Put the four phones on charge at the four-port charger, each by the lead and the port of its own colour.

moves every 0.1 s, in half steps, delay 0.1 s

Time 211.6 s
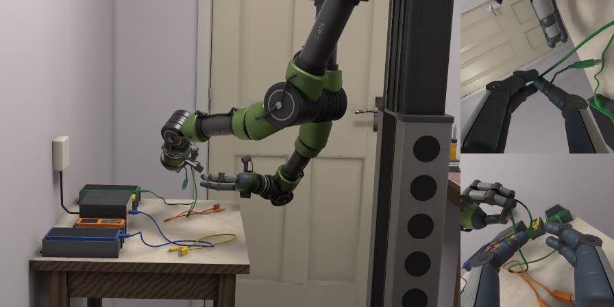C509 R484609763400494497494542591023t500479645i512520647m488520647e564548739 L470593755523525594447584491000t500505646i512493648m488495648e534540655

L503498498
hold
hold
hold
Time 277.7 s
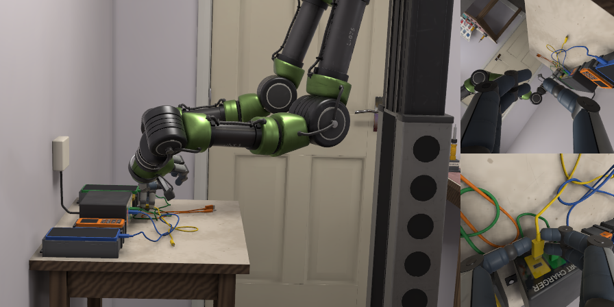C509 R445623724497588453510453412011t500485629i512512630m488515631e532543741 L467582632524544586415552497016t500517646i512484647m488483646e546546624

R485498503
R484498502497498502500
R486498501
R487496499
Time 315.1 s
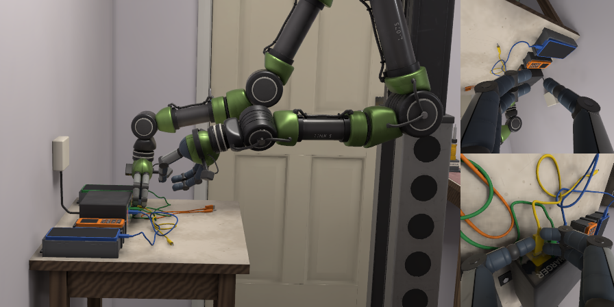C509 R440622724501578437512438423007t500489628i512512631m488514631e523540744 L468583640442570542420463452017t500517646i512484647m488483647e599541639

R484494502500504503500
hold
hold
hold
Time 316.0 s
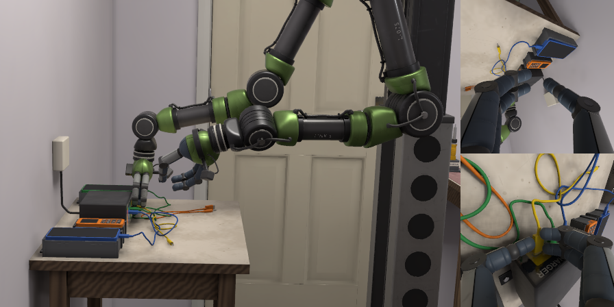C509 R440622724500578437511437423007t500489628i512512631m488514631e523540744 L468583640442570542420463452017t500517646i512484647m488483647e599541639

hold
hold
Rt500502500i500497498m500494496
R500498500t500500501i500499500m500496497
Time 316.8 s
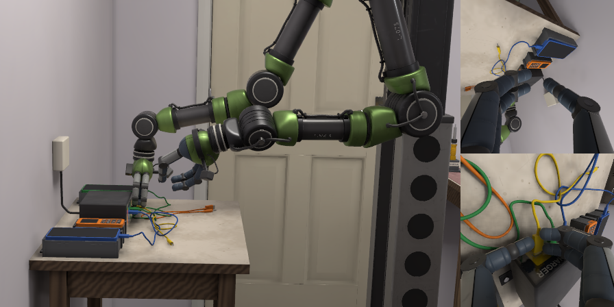C509 R440622724500578437511437423008t500488629i512511630m488514631e523540744 L468583640442570542420463452017t500517646i512484647m488483647e599541639

R509500499
R510498500t500499500m500498498
R510498500i500500501
Rm500498499
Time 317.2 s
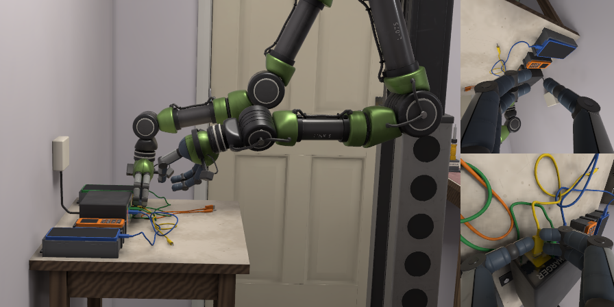C509 R440622724500578437511437423009t500487629i512511629m488514631e524541744 L467583640442570542420463452017t500517646i512484647m488483647e599541639

hold
R504500499t500501500
hold
hold
hold
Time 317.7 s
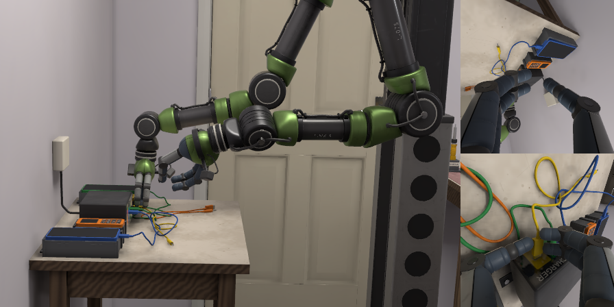C509 R441623724500578437511437423009t500487629i512511630m488514631e525541744 L468583640442570542420463452017t500517646i512484647m488483647e599541639

Rt500501500
Rt500502499
Rt500501500m500499500
Rt500499500i500501500m500501500
Rt500497500i500503500m500502500
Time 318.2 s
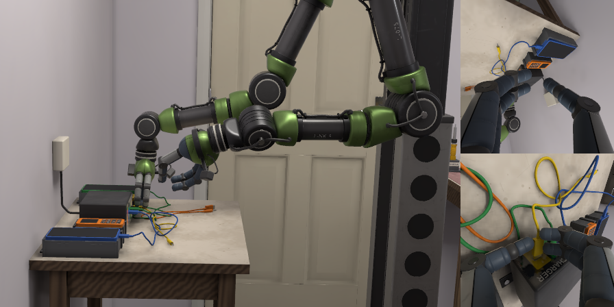C509 R441623724500578437511437423009t500487629i512511630m488514631e525541744 L468583640442570542420463452017t500517646i512484647m488483647e599541639

Rt500496500i500504500m500504500
Rt500495500i500504500
R500498500i500504500
hold
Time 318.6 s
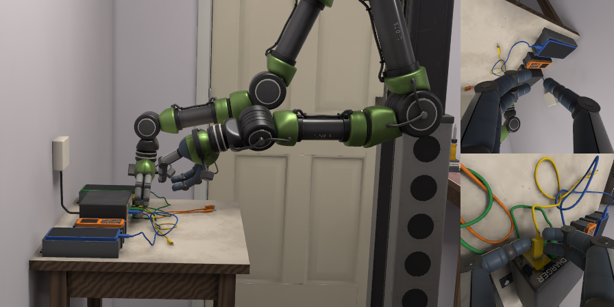C509 R441623724500578437511437423017t500482629i512515630m488517631e525541744 L468583640442570542420463452017t500517646i512484647m488483647e599541639

hold
R502498499510500500500
R502500499519500499500
R502500499525500497500
R502500499523500498500
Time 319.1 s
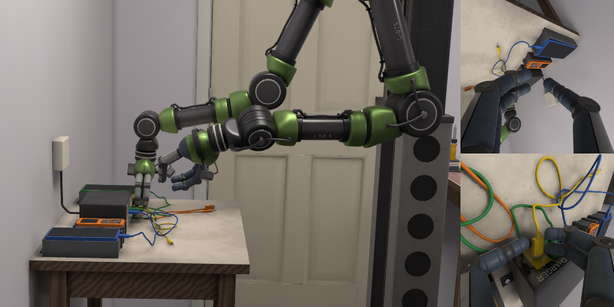C509 R441623724500580440511441420020t500481629i512518630m488518631e525541743 L468583640442570542420463452017t500517646i512484647m488483647e599541639

R502500499516500498500
hold
hold
hold
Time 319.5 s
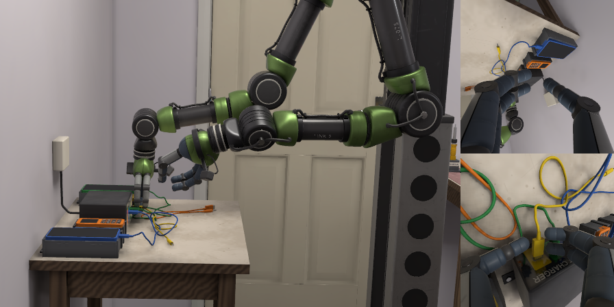C509 R441623724501586449510449414020t500481629i512518630m488518631e525541742 L468583640442570542420463452017t500517646i512484647m488483647e599541639

hold
hold
R499500498499512508500t500501500i500499500m500499499
R496500495496522515500t500503498i500498499m500497498
R499500496498520514500t500501500i500499500m500499500
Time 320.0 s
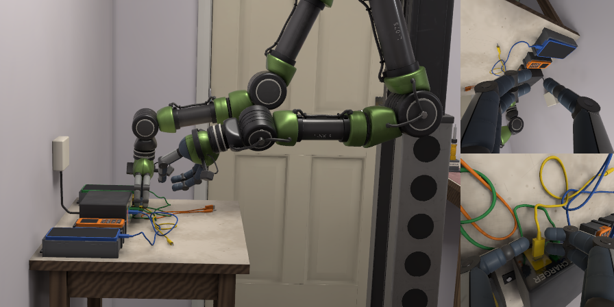C509 R441623724500586449509450414019t500481629i512517630m488518631e525541742 L467583640442570542420463452017t500517646i512484647m488483647e599541639

Rt500500501
R502498499500504503500i500501501m500501501
hold
hold
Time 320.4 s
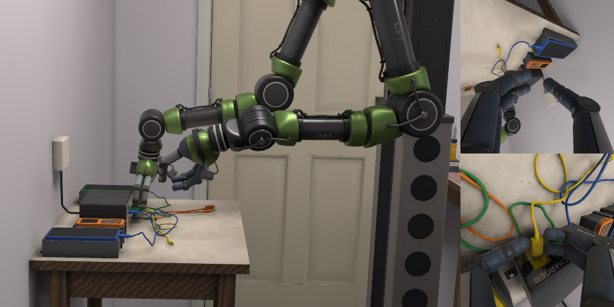C509 R440623724490585449504449414018t500482629i512517630m488517630e529542742 L468583640442570542420463452017t500517646i512484647m488483647e599541639

R500500500t500504500i500496500m500496500
Rt500505500i500495500m500495500
Rt500505500i500495500
Rt500501500i500498500m500499500
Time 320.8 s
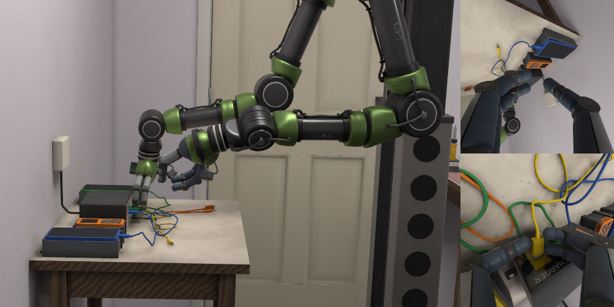C509 R440623724490585449504449414013t500484630i512514631m488515631e529542742 L467583640442570542420463452017t500517646i512484647m488483647e599541639

Rt500503498i500499499m500498499
Rt500506496i500497498m500495498
Rt500508494i500496497m500493496
R503498500500494497500t500508495i500495497
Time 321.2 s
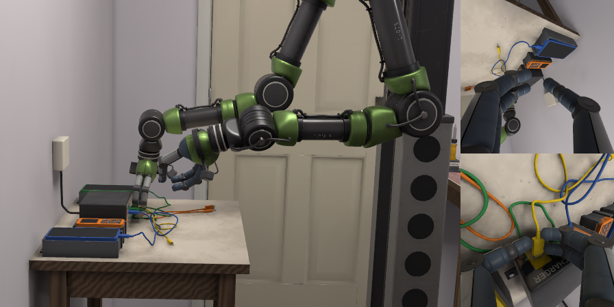C509 R440623724490585449504449414011t500485630i512512630m488515631e529542742 L468583640442570542420463452017t500517646i512484647m488483647e599541639

R501498502502488493500m500493497
R500496503503484490500
R500496503505484489500
R497494502502488493500
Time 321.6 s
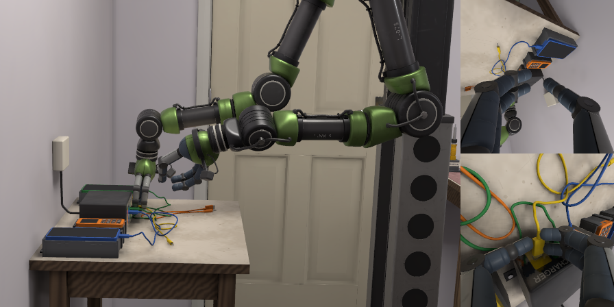C509 R440623724495586449507449414009t500487628i512512630m488514630e527542742 L468583640442570542420463452017t500517646i512484647m488483647e599541639

R493496500
R492496499
R490496500
hold
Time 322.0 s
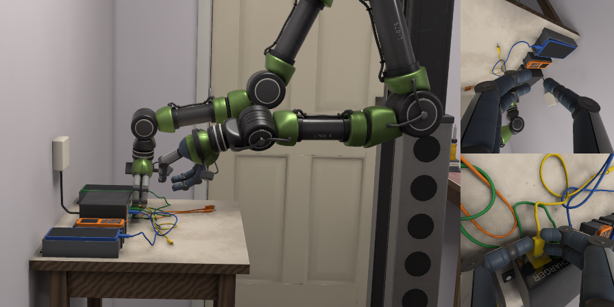C509 R440623724501587450510450414010t500487628i512512630m488514630e524540741 L468583640442570542420463452017t500517646i512484647m488483647e599541639

R490496500
hold
hold
R487496499t500510495i500493497m500491496
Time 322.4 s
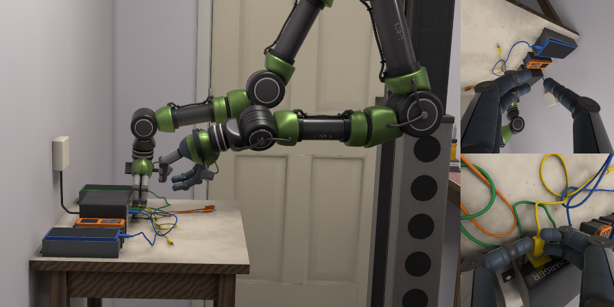C509 R440623724501587450510450414009t500487628i512512630m488514631e523540741 L468583640442570542420463452017t500517646i512484647m488483647e599541639

R486494501t500511493i500492496m500490495
R481494501
R481494501t500508495i500493496m500491496
Rt500505498i500495497m500493497
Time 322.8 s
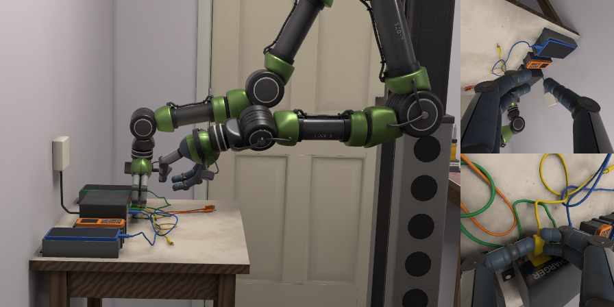C509 R440623724501587450510450414007t500489627i512512630m488514630e522540741 L468583640442570542420463452017t500517646i512484647m488483647e599541639

Rt500504499i500495498m500494498
Rt500502499i500496498m500495498
hold
hold
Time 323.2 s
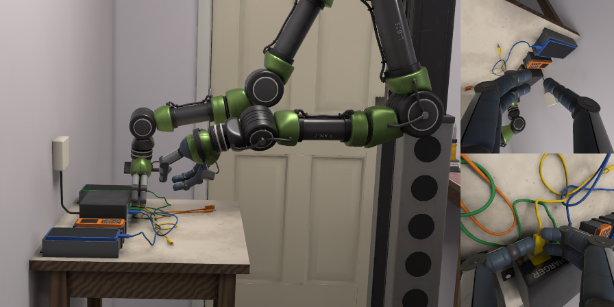C509 R439623724501587450510450414008t500489628i512513631m488514630e522539741 L468583640442570542420463452017t500517646i512484647m488483647e599541639

R490496500t500503499
R496496501500500500500
R500498500t500504498i500495497m500494498
R503500500t500503499i500496498m500496499
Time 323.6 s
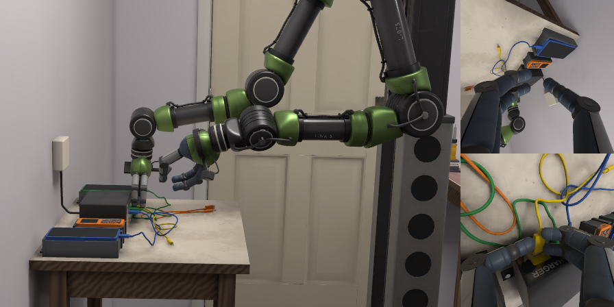C509 R439623724501587450510450414008t500489628i512513631m488514630e522540741 L468583640442570542420463452017t500517646i512484647m488483647e599541639

R504500499t500501499i500499499m500499499
Rt500499500i500501500m500501500
Rt500498500i500503500m500502500
Rt500497500i500504500m500504500
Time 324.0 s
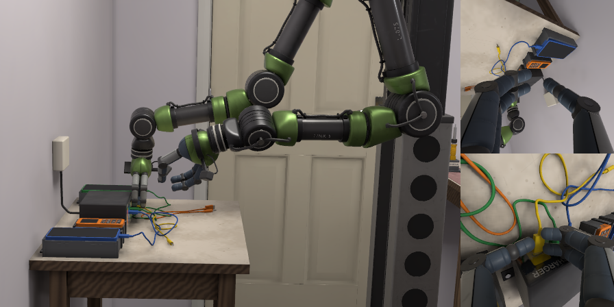C509 R439623724501587450510450414009t500488628i512513631m488514630e523540741 L467583640442570542420463452017t500517646i512484647m488483647e599541639

Rt500496500i500504500m500504500
hold
Ri500502500m500501500
R503498500t500498501
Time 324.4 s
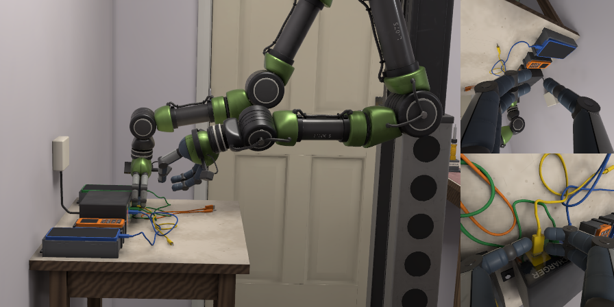C509 R440623724502587450510450414016t500484628i512517631m488518630e523540741 L467583640442570542420463452017t500517646i512484647m488483647e599541639

R510498500502504499500t500498501
R519498499502508496500t500498501
R525500497504510495500
R525500497504510495500t500499501
